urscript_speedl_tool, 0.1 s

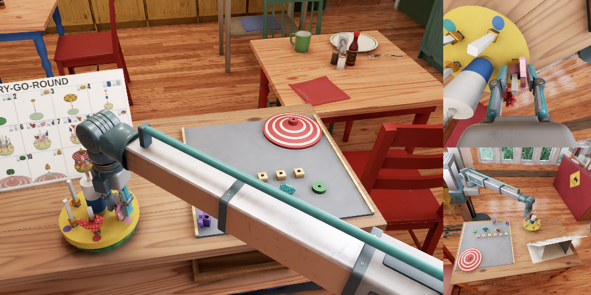R -253 697 634, 0 100 0, 94 0 -35, 34. Base. Camera 1649, -1 63 78, 100 1 0

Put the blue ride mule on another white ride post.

speedl(in_tool([0.000, 0.000, -0.091, 0.00, 0.00, 0.00]), a=5)
rq_move(165)
set_base([0.000, 0.000, 0.00])
